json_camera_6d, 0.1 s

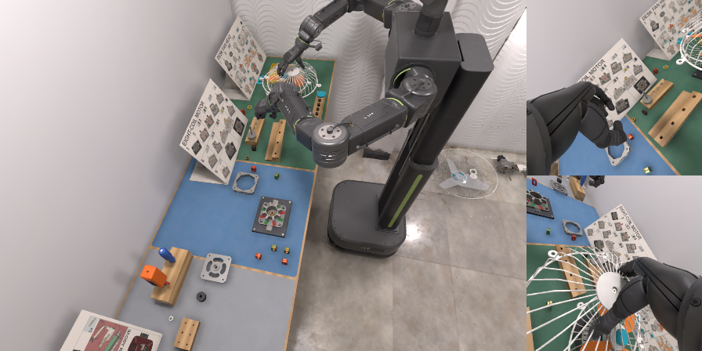R 131 -465 1324, 9 57 82, -92 36 -15, 81, tips 14 -17 101, 14 95 101, 4 95 102, -7 99 97, -23 85 87. L 15 -232 1154, 15 45 88, 89 32 -32, 12, tips 14 -22 90, 15 -56 92, 5 -37 62, -8 -34 55, -18 -34 49. Base. Camera 1127, -9 -57 -82
{"right": {"position": [0.131, -0.465, 1.324], "rotation": [0.378, 0.742, -0.554, -0.922, 0.359, -0.148], "gripper": 0.081, "thumb": [0.014, -0.017, 0.101], "index": [0.014, 0.095, 0.101], "middle": [0.004, 0.095, 0.102], "ring": [-0.007, 0.099, 0.097], "little": [-0.023, 0.085, 0.087]}, "left": {"position": [0.015, -0.232, 1.154], "rotation": [0.430, -0.831, 0.354, 0.890, 0.324, -0.320], "gripper": 0.012, "thumb": [0.014, -0.022, 0.090], "index": [0.015, -0.056, 0.092], "middle": [0.005, -0.037, 0.062], "ring": [-0.008, -0.034, 0.055], "little": [-0.018, -0.034, 0.049]}, "base": [0.000, 0.000, 0.000]}

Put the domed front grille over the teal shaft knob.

{"right": {"position": [0.131, -0.465, 1.324], "rotation": [0.378, 0.742, -0.553, -0.921, 0.360, -0.147], "gripper": 0.081, "thumb": [0.013, -0.003, 0.105], "index": [0.017, 0.088, 0.104], "middle": [0.003, 0.091, 0.103], "ring": [-0.011, 0.097, 0.098], "little": [-0.024, 0.086, 0.087]}, "left": {"position": [0.015, -0.232, 1.154], "rotation": [0.430, -0.831, 0.353, 0.890, 0.324, -0.320], "gripper": 0.011, "thumb": [0.014, -0.022, 0.090], "index": [0.015, -0.056, 0.091], "middle": [0.005, -0.037, 0.062], "ring": [-0.008, -0.034, 0.056], "little": [-0.018, -0.034, 0.049]}, "base": [-0.005, -0.023, -0.005]}
